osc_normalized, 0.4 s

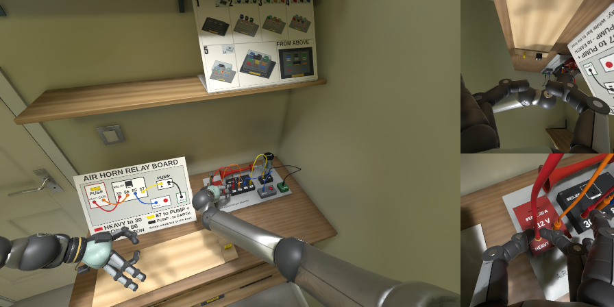R 726 -39 71, 72 -21 -66, -25 -97 4, 4, tips 0 -12 144, 23 78 145, 0 10 146, -23 78 145. L 445 221 188, 20 -72 -66, 97 26 1, 21, tips 0 21 129, 23 -103 129, 0 -18 130, -23 -102 129. Base. Camera 137 -12 792, 75 -14 -64, -18 -98 0

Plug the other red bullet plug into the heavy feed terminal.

[0.003, -0.001, -0.018, 0.000, 0.000, 0.000, 1.00, 0.000, 0.009, -0.001, 0.000, 0.000, 0.000, 0.000, -0.011, -0.009, 0.000, 0.000, 0.000, 0.000, 0.000, 0.000, 0.000, 0.000, 0.000, 0.66, 0.000, 0.000, 0.000, 0.000, 0.000, 0.000, 0.000, 0.000, 0.000, 0.000, 0.000, 0.000, 0.000, 0.000, 0.000]
